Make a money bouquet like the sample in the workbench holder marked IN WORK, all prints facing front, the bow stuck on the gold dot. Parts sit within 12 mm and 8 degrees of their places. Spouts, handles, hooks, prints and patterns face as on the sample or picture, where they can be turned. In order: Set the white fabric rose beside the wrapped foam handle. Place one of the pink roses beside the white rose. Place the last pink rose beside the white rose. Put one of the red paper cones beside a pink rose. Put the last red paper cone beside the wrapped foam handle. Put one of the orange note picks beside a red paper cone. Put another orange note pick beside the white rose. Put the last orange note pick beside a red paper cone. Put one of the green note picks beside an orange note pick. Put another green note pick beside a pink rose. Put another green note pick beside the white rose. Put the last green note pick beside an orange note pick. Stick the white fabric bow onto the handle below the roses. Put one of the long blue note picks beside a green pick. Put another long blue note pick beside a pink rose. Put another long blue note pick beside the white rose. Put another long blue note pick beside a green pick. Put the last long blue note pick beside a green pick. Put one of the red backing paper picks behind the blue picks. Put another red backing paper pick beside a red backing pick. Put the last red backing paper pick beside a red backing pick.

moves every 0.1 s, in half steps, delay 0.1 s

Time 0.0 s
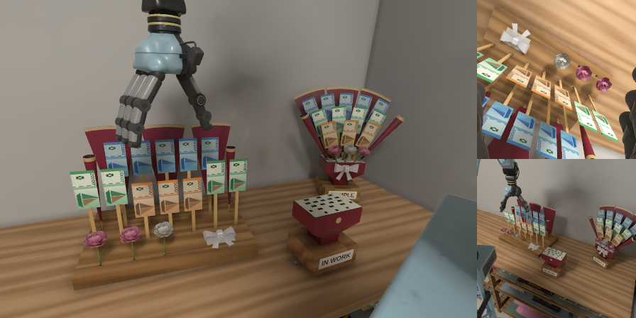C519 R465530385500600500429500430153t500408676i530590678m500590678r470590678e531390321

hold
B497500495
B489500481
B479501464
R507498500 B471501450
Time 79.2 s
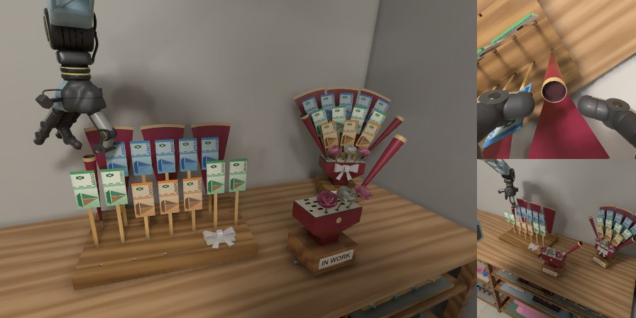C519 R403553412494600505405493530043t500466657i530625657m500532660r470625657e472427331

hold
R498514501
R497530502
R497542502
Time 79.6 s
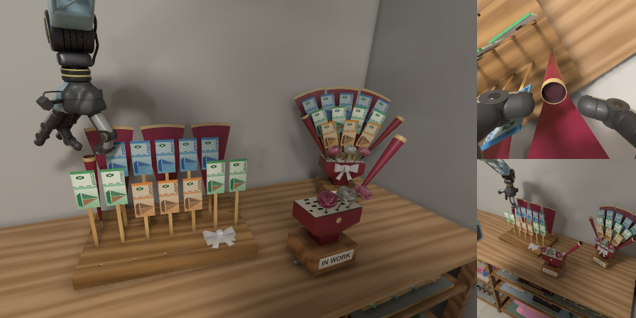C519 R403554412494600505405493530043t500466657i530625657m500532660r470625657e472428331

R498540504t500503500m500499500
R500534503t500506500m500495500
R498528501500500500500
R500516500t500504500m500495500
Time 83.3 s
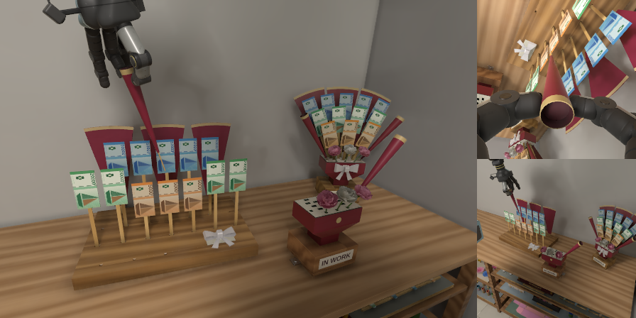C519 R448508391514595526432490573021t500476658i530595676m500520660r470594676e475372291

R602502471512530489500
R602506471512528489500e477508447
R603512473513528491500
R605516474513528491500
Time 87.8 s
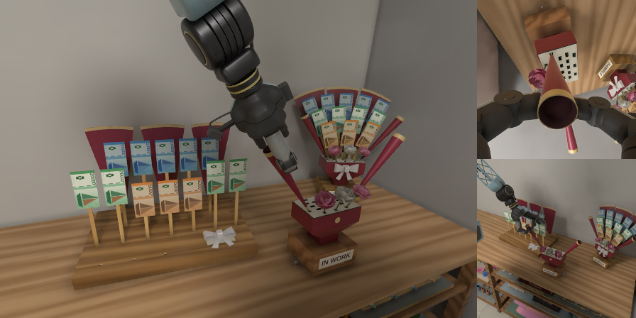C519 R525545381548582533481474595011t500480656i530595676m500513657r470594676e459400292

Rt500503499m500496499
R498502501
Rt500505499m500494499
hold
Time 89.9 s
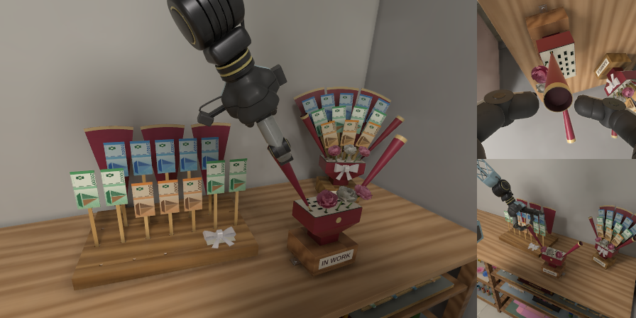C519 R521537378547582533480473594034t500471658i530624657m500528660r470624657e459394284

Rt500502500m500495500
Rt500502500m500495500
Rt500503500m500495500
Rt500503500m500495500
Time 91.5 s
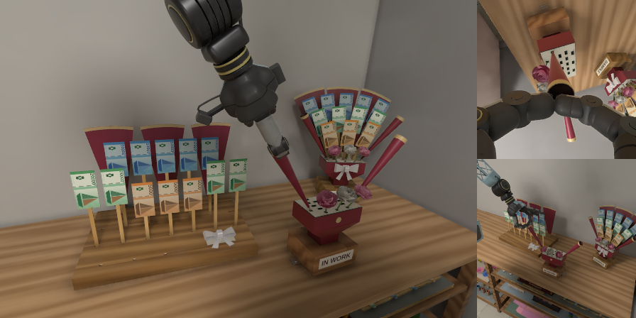C519 R520538378548582533481474594000t500487657i530624657m500507659r470625657e459394284

R501498502
hold
Rt500499500
Rt500501499i500496503m500496498r500496504
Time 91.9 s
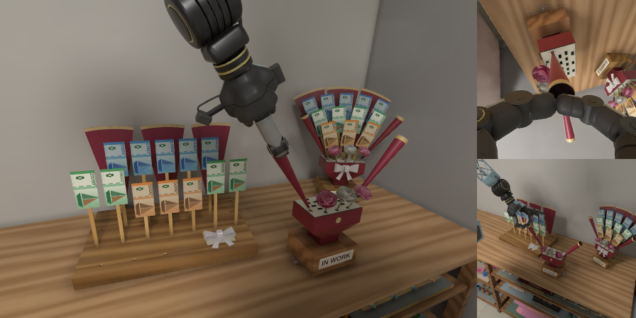C519 R521538378548582533481474594000t500488658i530624657m500508660r470625657e459394284

Ri500493506r500493506
Ri500492506r500493506
R497494500t500503499i500493505m500494497r500495504
R489480495t500505497i500492506m500490494r500492506
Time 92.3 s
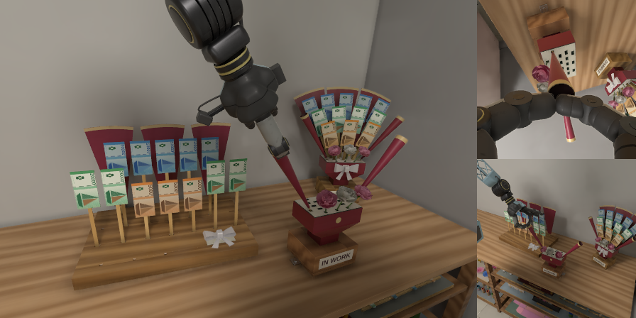C519 R521538378548582533481474594000t500488657i530618662m500508660r470619662e459394284

R484472492t500506497i500492505r500492506
R485472489i500492505m500491495r500492505
R490480493i500492505r500492505
Ri500492505r500492505
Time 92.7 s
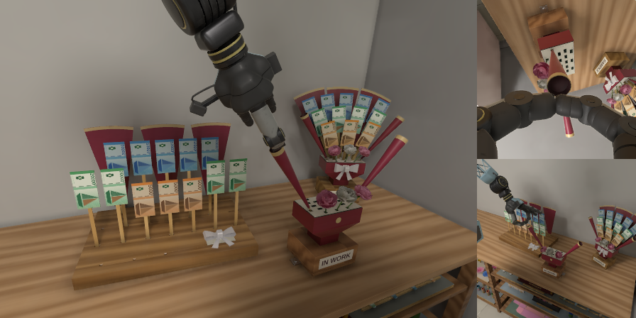C519 R518533376547582533481474594000t500489657i530608669m500507660r470610668e459391280

R500498500i500492504r500492505
Ri500492504r500493504
Rt500502499i500491504m500495498r500492504
Rt500499502m500499501
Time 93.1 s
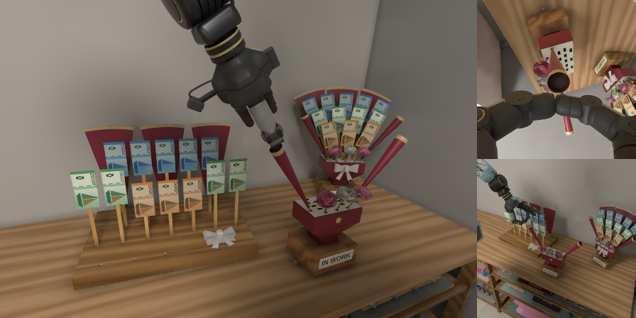C519 R517531376548582533481474594000t500489657i530599674m500507660r470601674e459390278

Rt500484513m500514511r500495502
Rt500458523i500497502m500546522r500496502
Rt500435519m500562520r500496502
Rt500438507m500565505r500496501
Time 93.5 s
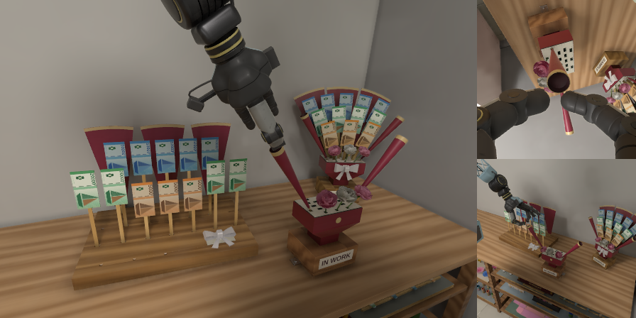C519 R517531376548582533481474594027t500474671i530592677m500524674r470594677e459390278

Rt500456496
Rt500477494m500522494
Rt500491497
Rt500495498
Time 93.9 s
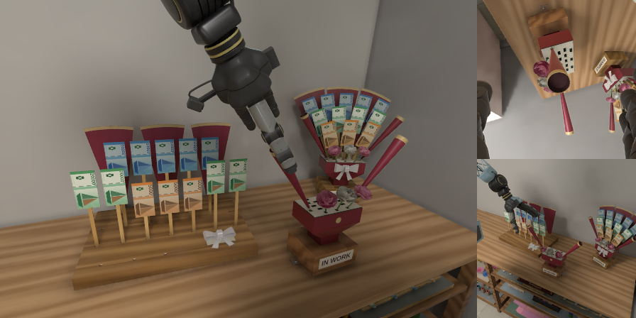C519 R517531376548582533481474594152t500412678i530591678m500587679r470590678e459390278

R497502502t500501499i500497500m500497500r500497500
R489506508t500505499i500493500m500493500r500493500
R480512517498500504500t500508500i500491500m500491500r500491500
R469516525496498505500t500510500i500490500m500490500r500490500
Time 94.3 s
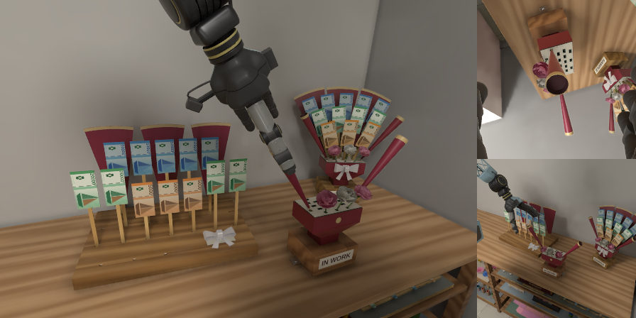C519 R516532376548582533481474594152t500411676i530587679m500586678r470586678e459391279

R460516534496496508500t500510500i500490500m500490500r500490500
R452514537494496512500t500508499i500490499m500490499r500490499
R449512539492494513500t500507499i500490499m500490499r500490499
R449508542493494515500t500506500i500490500m500490500r500490500
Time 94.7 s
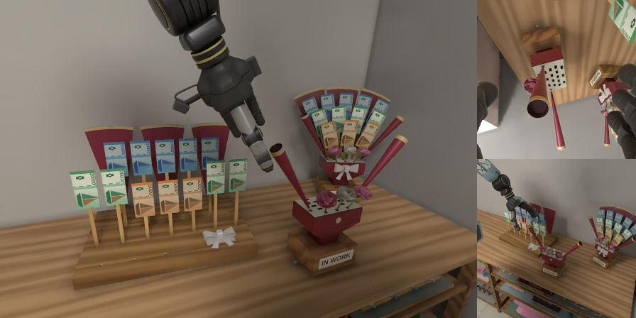C519 R507536383542585531480476595127t500423676i530573679m500573678r470573678e461390286

R449506542492494516500t500507500i500490500m500490500r500490500
R448504540490494517500t500508500i500490500m500489500r500489500
R448502540491494519500t500509500i500489500m500489500r500488500
R449500542491492519500t500509500i500489500m500488500r500488500
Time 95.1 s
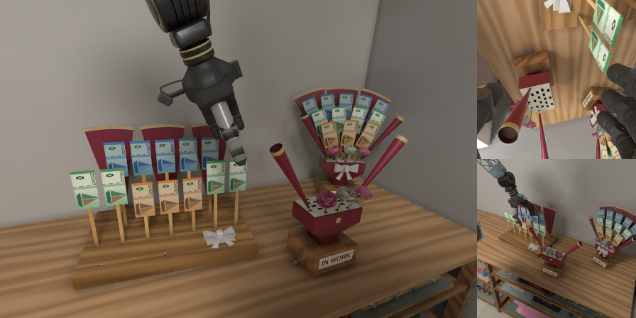C519 R495537392532591526478480595107t500430676i530561678m500560678r470560678e468386298

R448502540490492520500t500509500i500489500m500488500r500489500
R448508540490494520500t500510500i500489500m500488500r500489500
R450518541490494520500t500510500i500488500m500489500r500489500
R454528538490492520500t500510500i500488500m500489500r500488500
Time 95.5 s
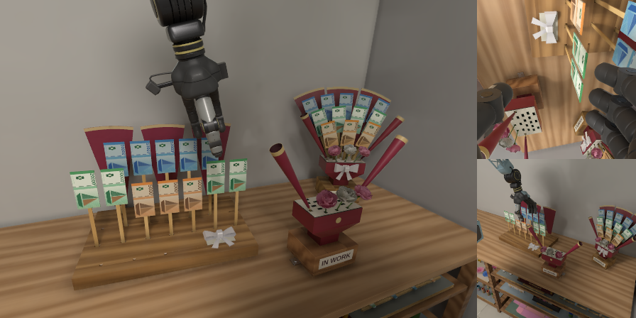C519 R483538400518596521476484596082t500440676i530547678m500545678r470546678e478383312

R460538534491492519500t500510500i500488500m500489500r500488500
R468548528492494516500t500510500i500488500m500488500r500488500
R476554522493494515500t500511500i500489500m500488500r500489500e529536561
R482558516494496512500t500512500i500489500m500488500r500489500e525540556
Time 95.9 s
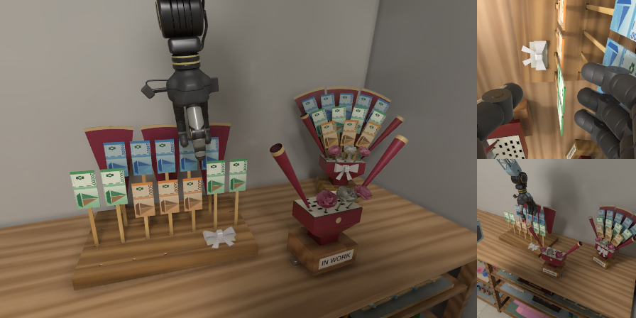C519 R474546408506599515473488595057t500452676i530533678m500532678r470532678e486388327

R488554511495498511500t500512500i500494500m500495500r500495500e524536547
R496548505496498508500t500512500i500494500m500495500r500495500e520530538
R500538503499498506500t500512500i500496500r500497500
R498530501500498503500t500512499r500497500
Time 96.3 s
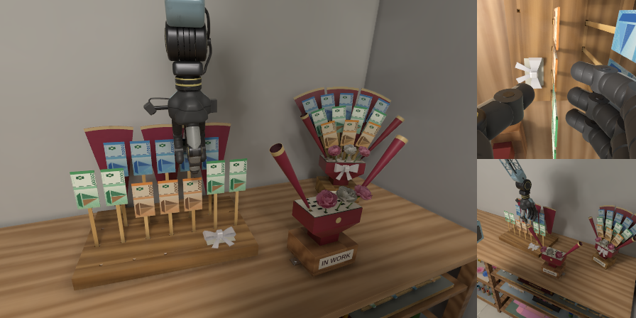C519 R471558411499599510471490595034t500465676i530523678m500522678r470523678e490396336

R498518501500500503500t500503499i500498500
R500508500t500504498i500497499m500497499r500497499
Rt500503500i500499500m500499500r500499500
R502500499t500504500
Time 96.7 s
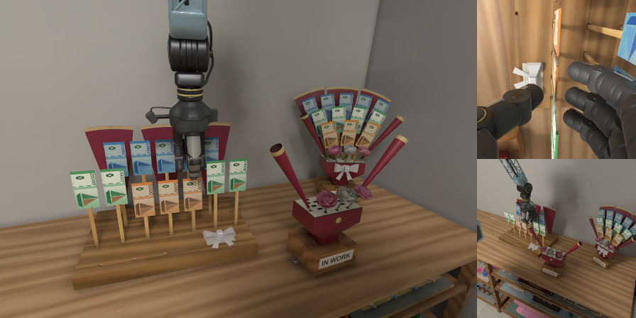C519 R471562411497599510471489595023t500473675i530519678m500519678r470519678e491399339

Ri500501500m500501500
R500506500i500499500m500499500r500499500
R500520503500498500500t500500501i500501500m500501500r500501500
R500530503t500501500i500499500m500499500r500499500
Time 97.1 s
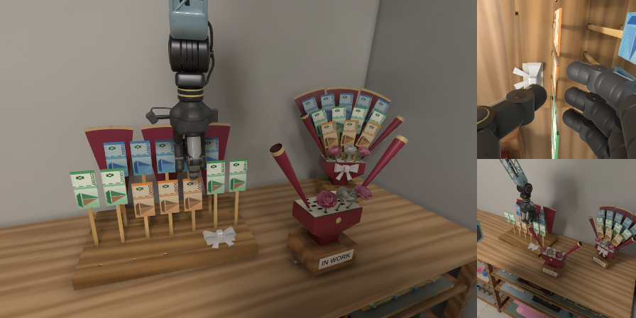C519 R471563411497599510471489595019t500477675i530519678m500519678r470519678e491399340

R498536504t500501500i500501500m500501500r500501500
R498534504t500503500i500497500m500497500r500497500
R498530501t500505500i500495500m500496500r500496500
R498520501i500495500m500496500r500496500
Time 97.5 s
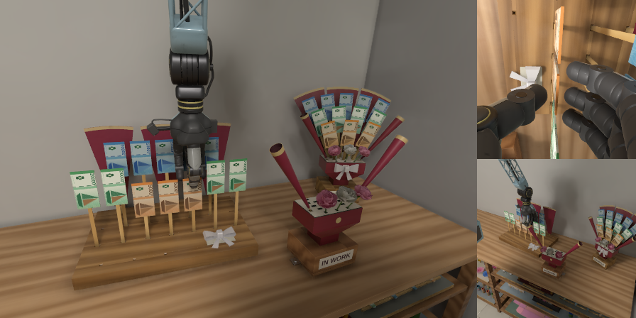C519 R470570412497599510470490595018t500478676i530519678m500519678r470519678e491405342

R500510500t500505500i500495500m500495500r500495500
Rt500505500i500495500m500496500r500496500
Rt500505500i500495500m500495500r500495500
Rt500505500i500495500m500495500r500495500
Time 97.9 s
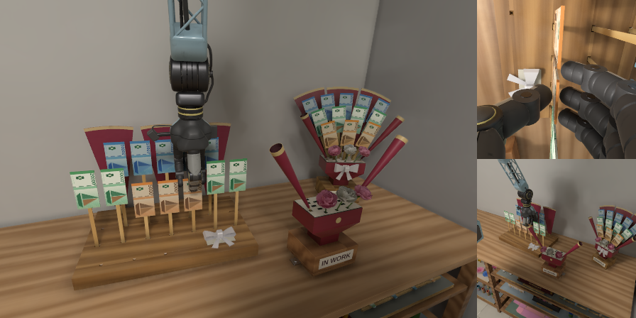C519 R470573412497599510470489595006t500484676i530513678m500513678r470513678e491408343

Rt500505500i500496500m500495500r500495500
R500490500t500505500
R500474503t500504498i500498499m500498499r500499499
R500454503t500509495i500495497m500495497r500496498
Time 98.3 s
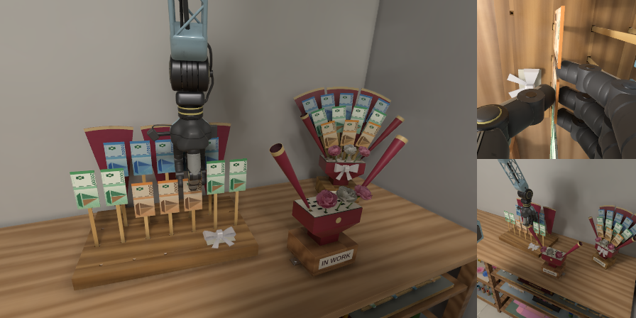C519 R470572412497599510470489595000t500487676i530508679m500510679r470508678e491407343

R501438502t500514493i500492496m500492496r500494497
R500432500i500493497
R502442499m500492497r500492497
R502462499t500513494
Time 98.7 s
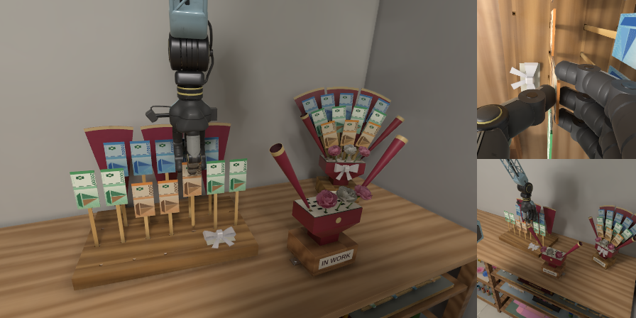C519 R470560412496599510470489595000t500489675i530507677m500509678r470508678e492398339

R501482502r500493497
hold
hold
R507484490
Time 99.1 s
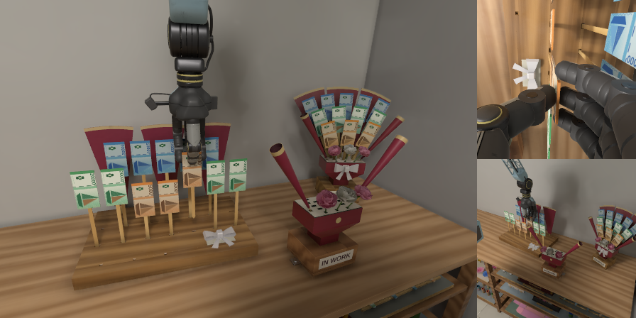C519 R470555412497599510470489595000t500489675i530507678m500509678r470508677e493394338

R520464480500498503500
R547450473499498506500
R576448475499498506500
R593454482499498508500
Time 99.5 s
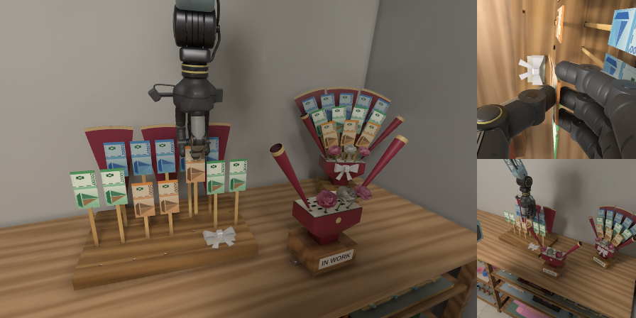C519 R475548409495599510469489595000t500489675i530507678m500509678r470508677e498385337

R599462491497498510500
R601470497497498510500e601456524
R602476501499496508500e586466517
R600480502499496508500e583472517
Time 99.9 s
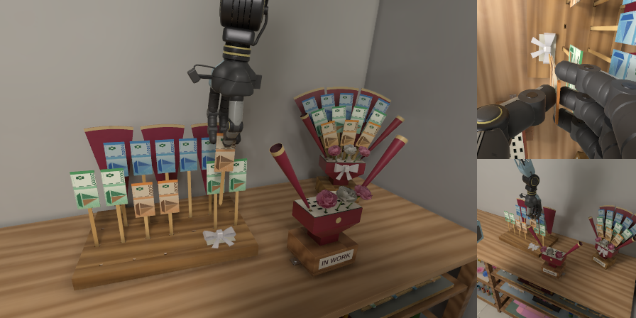C519 R496539406488599510469487594000t500489675i530507678m500509678r470508677e519372341

R601484504497498507500
R603486507497498507500
R603488507497496510500
R602488508497496510500
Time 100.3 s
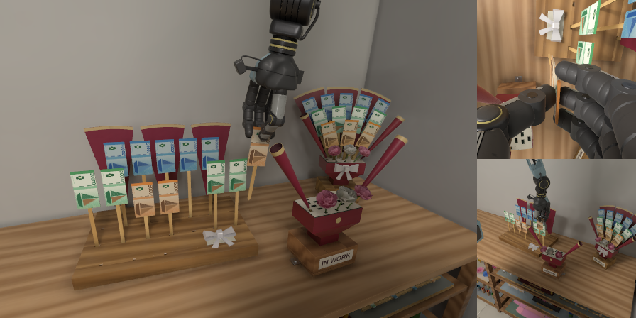C519 R518536407483598509467486593000t500489675i530507678m500509678r470508677e539367344

R606490510499498508500
R606492508499498508500
R608492506499498508500
R608492506498498511500
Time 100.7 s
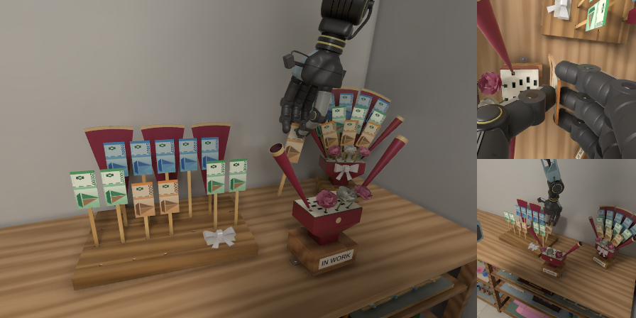C519 R541533409476597507466485593000t500489675i530507678m500509678r470508677e563365347

R607494505498498511500
R607496502499496508500e582510498
R606498500499496508500m500491497e576512497
R597504495499498508500e575516495
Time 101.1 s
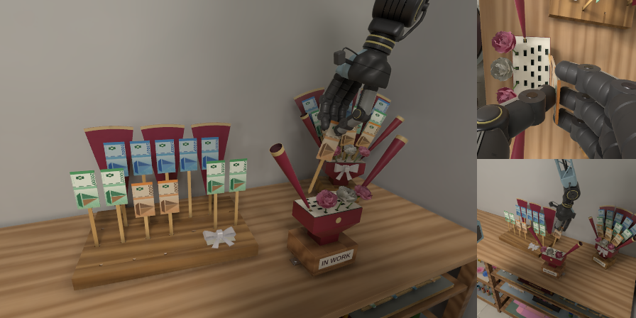C519 R565532410469595506465483592000t500489675i530507678m500509678r470507677e584367347

R589508490499498508500e570516494
R566512482499498506500t500510495i500496498m500492496r500496498
R539516479t500508496i500497499r500497499
R516512484501500502500t500509496
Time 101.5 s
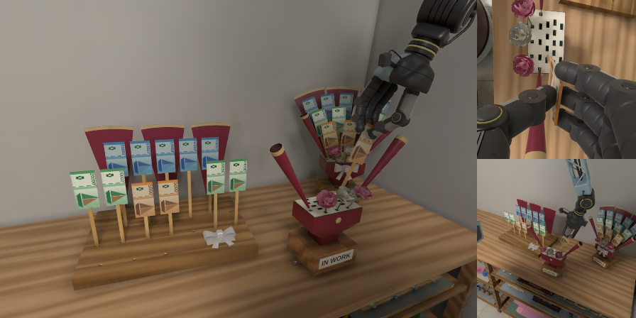C519 R584533408464593504464482592000t500489675i530507677m500509678r470507677e599370346

hold
hold
Rm500492497
hold
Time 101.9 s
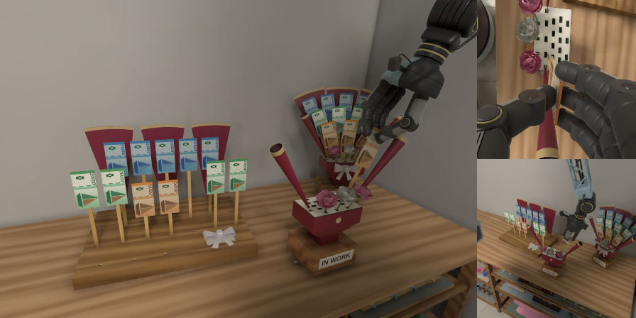C519 R586535406463593505464481592000t500489675i530507678m500509678r470507677e602371345

hold
R503498498496496501500
R505498494494492502500
R502500496497494502500
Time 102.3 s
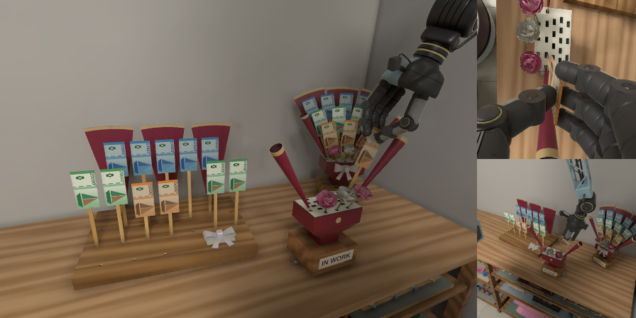C519 R586535406463593503463482591000t500489675i530507678m500509678r470507677e601371346

R502500499
hold
hold
hold
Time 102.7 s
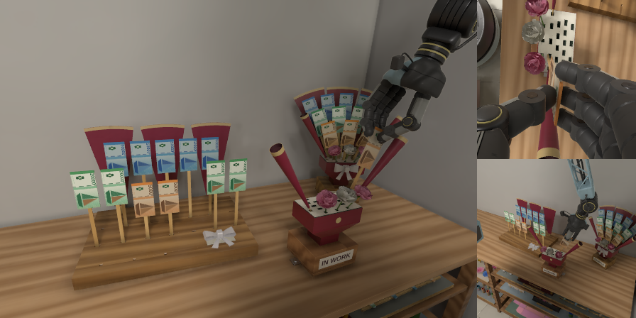C519 R586535405462592501461483591000t500489675i530507678m500509678r470507677e602371346

hold
R500502497
R498504494
R495508493
R497508495
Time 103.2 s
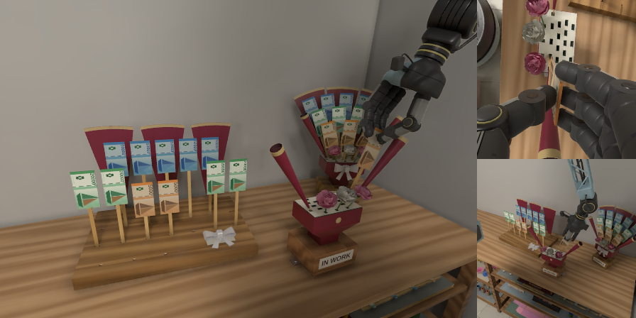C519 R586535405462592501461483591000t500489675i530507678m500509678r470507677e602372346

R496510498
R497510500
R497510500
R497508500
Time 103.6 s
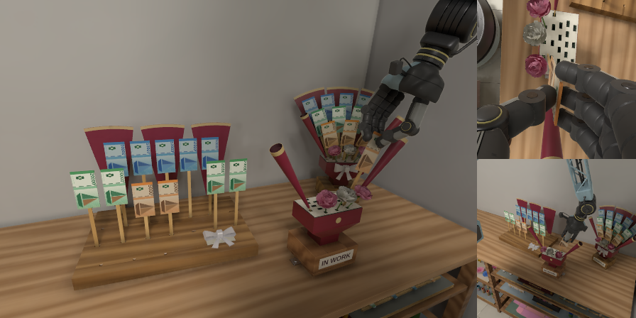C519 R585537404462592501461483591000t500489675i530507678m500509678r470508678e602373347

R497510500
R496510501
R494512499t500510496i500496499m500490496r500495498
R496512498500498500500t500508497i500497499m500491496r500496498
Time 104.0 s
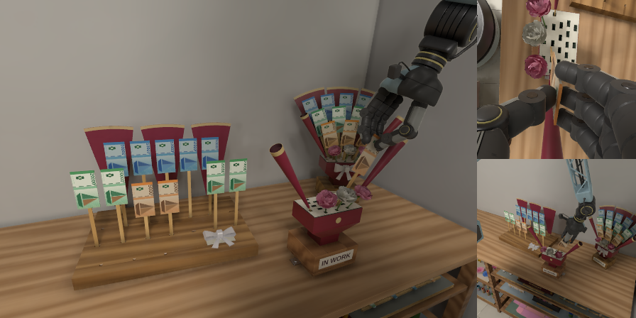C519 R585539404461592501461483591000t500489675i530507678m500509678r470508678e603374348

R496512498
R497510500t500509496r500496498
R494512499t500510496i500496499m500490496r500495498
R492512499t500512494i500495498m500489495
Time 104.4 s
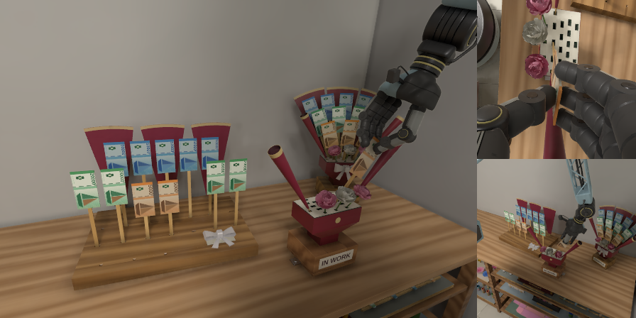C519 R585541404461592500460483590000t500489675i530507678m500509678r470507677e603376349

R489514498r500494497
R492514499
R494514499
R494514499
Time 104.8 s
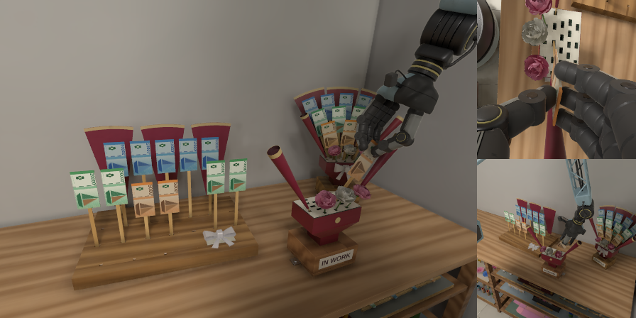C519 R584543404461592500460483590000t500489675i530506677m500509678r470507677e604377350

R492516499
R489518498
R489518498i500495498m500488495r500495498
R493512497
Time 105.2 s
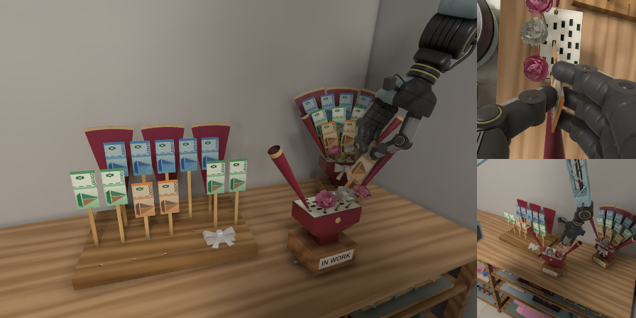C519 R583546403461592500460483590000t500490674i530503676m500510678r470506677e604379351

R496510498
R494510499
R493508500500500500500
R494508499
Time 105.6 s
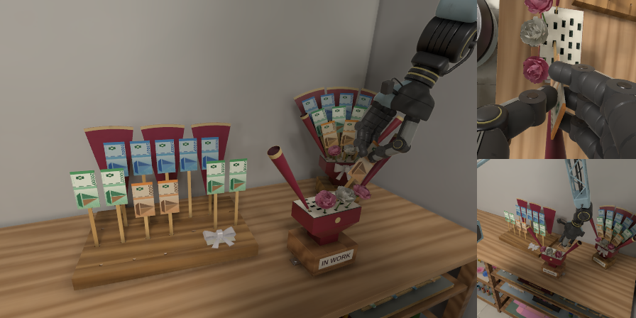C519 R583547403461592501460483590000t500490674i530500675m500510677r470506676e604380351

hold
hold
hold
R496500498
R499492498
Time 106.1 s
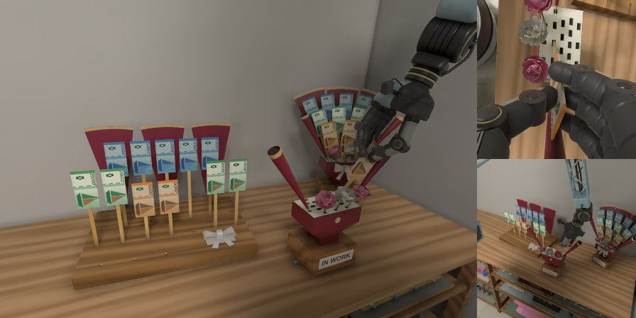C519 R583547404461592501460482590000t500490674i530500675m500510677r470506676e604380351

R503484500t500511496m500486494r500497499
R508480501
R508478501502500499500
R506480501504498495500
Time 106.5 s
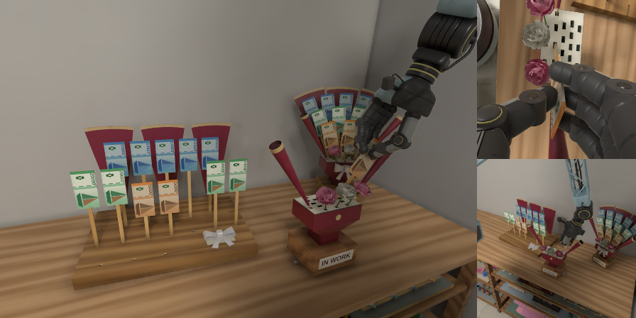C519 R583544404461592501460483590000t500490675i530500675m500510678r470506677e604378350

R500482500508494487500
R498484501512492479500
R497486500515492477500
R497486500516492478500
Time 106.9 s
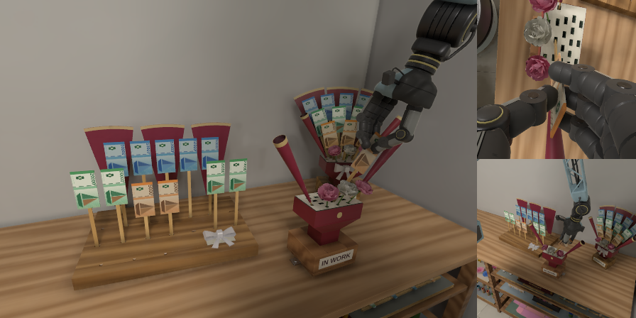C519 R584541404470595505456481588000t500491675i530500675m500511678r470506677e599372347

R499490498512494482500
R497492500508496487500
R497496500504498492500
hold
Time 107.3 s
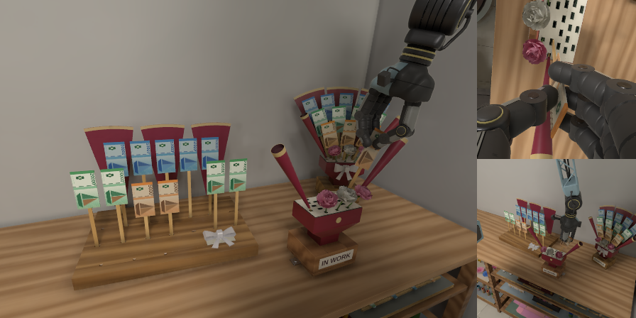C519 R584539404482597513449479583000t500491675i530500675m500511678r470506677e592367345

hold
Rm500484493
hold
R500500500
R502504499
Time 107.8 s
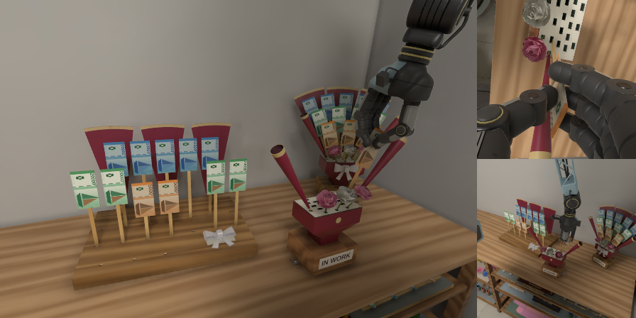C519 R584538404483598514448479583000t500491675i530500675m500511678r470506677e591366345

R502508499
R500510500
R500510500
R497510500
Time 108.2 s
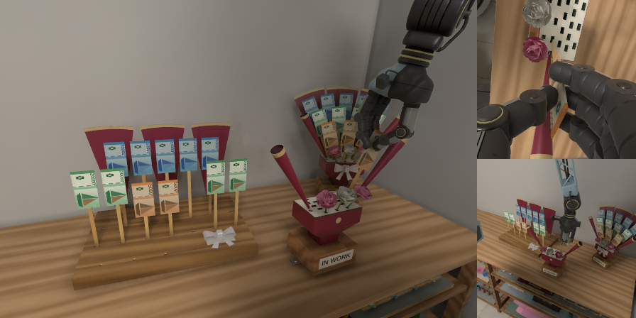C519 R584539404483598514448480583000t500491675i530500675m500511678r470506677e592367346

R496510498500498500500
R495510496
R495514496502498499500
R493514497503498500500r500498500
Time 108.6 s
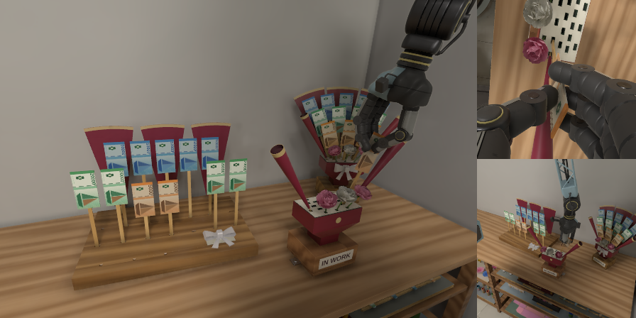C519 R583541404483598514448479583000t500491675i530500675m500511678r470506677e593368346

R492516496
R494514495503498500500
R495514496
R493512497502498499500
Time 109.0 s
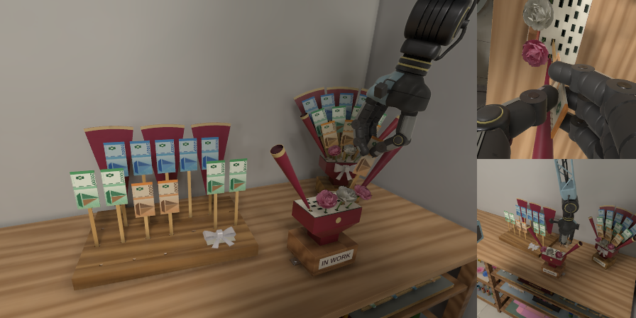C519 R583544403483597515447478582000t500491675i530500675m500511678r470506677e595370347

R493514500
R493514500
R494514499
R496514498
